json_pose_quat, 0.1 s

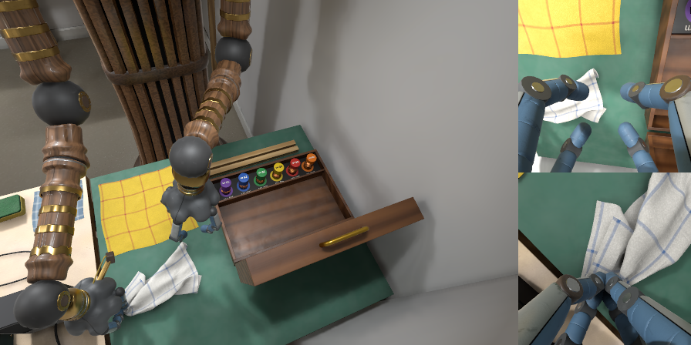R 677 -285 40, 0 15 -99, 99 16 2, 0, tips 0 -7 180, 8 3 183, -6 12 179, -13 1 179. L 552 -40 164, 7 -13 -99, -70 70 -15, 60, tips 0 40 179, 40 0 178, 0 -39 178, -40 0 179. Camera 839 -25 922, -43 25 -87, 35 93 9
{"right": {"position": [0.677, -0.285, 0.040], "rotation": [0.047, -0.644, -0.761, -0.056], "gripper": 0.000, "thumb": [0.000, -0.007, 0.180], "index": [0.008, 0.003, 0.183], "middle": [-0.006, 0.012, 0.179], "ring": [-0.013, 0.001, 0.179]}, "left": {"position": [0.552, -0.040, 0.164], "rotation": [0.009, -0.380, 0.922, -0.076], "gripper": 0.060, "thumb": [0.000, 0.040, 0.179], "index": [0.040, 0.000, 0.178], "middle": [0.000, -0.039, 0.178], "ring": [-0.040, 0.000, 0.179]}}

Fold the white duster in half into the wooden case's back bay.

{"right": {"position": [0.678, -0.287, 0.040], "rotation": [0.046, -0.642, -0.763, -0.056], "thumb": [0.000, 0.031, 0.149], "index": [-0.052, 0.000, 0.129], "middle": [0.000, -0.036, 0.134], "ring": [0.036, 0.000, 0.135]}, "left": {"position": [0.552, -0.042, 0.164], "rotation": [0.007, -0.381, 0.921, -0.078], "index": [0.040, 0.000, 0.179], "middle": [0.000, -0.040, 0.179]}}
